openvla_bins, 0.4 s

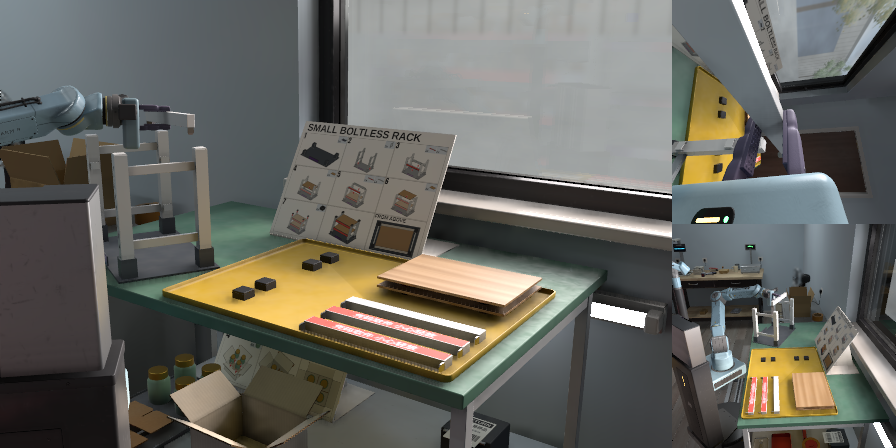R -366 -239 1567, 96 -3 29, 2 -98 -18, 25. Base. Camera 492, 0 -97 -26

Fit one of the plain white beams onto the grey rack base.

110 175 148 141 127 124 52 128 128 128
